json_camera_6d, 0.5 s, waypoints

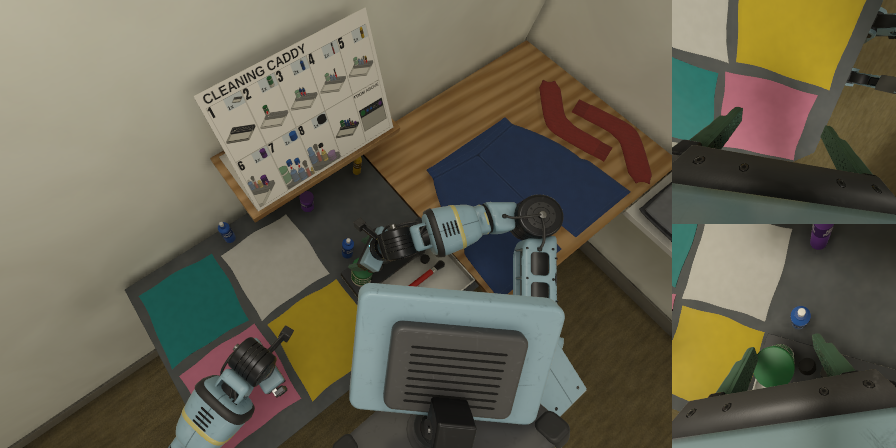R 67 85 1122, -38 19 90, 44 -83 36, 77. L -163 351 967, 0 40 92, 60 74 -32, 110. Base. Camera 1210, 0 -40 -92
{"right": {"position": [0.067, 0.085, 1.122], "rotation": [-0.814, -0.532, -0.233, 0.437, -0.826, 0.357], "gripper": 0.077}, "left": {"position": [-0.163, 0.351, 0.967], "rotation": [0.801, -0.547, 0.243, 0.599, 0.735, -0.318], "gripper": 0.110}, "base": [0.000, 0.000, 0.000]}

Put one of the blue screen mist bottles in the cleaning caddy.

{"right": {"position": [0.061, 0.061, 1.135], "rotation": [-0.904, -0.184, -0.385, 0.017, -0.918, 0.397], "gripper": 0.072}, "left": {"position": [-0.163, 0.351, 0.967], "rotation": [0.801, -0.547, 0.243, 0.599, 0.735, -0.318], "gripper": 0.110}, "base": [0.000, 0.000, 0.000]}
